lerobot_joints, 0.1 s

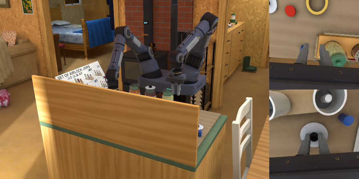R joints -12 55 -14 85 -12 43 12, 539 -169 27, 0 0 -100, 0 -100 0, 18. L joints 9 24 15 107 -33 55 25, 433 223 160, 0 0 -100, 1 -100 0, 25. Torso joints 589. Base. Camera 1903 857 783, -79 -50 -35, -52 85 -3
{"right_j1.pos": -11.9, "right_j2.pos": 55.1, "right_j3.pos": -14.5, "right_j4.pos": 85.1, "right_j5.pos": -12.5, "right_j6.pos": 42.6, "right_j7.pos": 12.5, "right_grip.pos": 16, "left_j1.pos": 9.4, "left_j2.pos": 24.2, "left_j3.pos": 14.8, "left_j4.pos": 107.4, "left_j5.pos": -32.5, "left_j6.pos": 55.2, "left_j7.pos": 25.0, "left_grip.pos": 23, "t1.pos": 589.2, "forward.pos": 0.0, "left.pos": 0.0, "turn_left.pos": 0.0}

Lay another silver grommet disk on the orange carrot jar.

{"right_j1.pos": -13.2, "right_j2.pos": 52.0, "right_j3.pos": -14.6, "right_j4.pos": 86.2, "right_j5.pos": -12.5, "right_j6.pos": 44.7, "right_j7.pos": 12.8, "right_grip.pos": 0, "left_j1.pos": 9.4, "left_j2.pos": 24.1, "left_j3.pos": 14.8, "left_j4.pos": 107.5, "left_j5.pos": -32.5, "left_j6.pos": 55.2, "left_j7.pos": 25.0, "left_grip.pos": 23, "t1.pos": 589.3, "forward.pos": 0.3, "left.pos": 0.1, "turn_left.pos": 0.0}
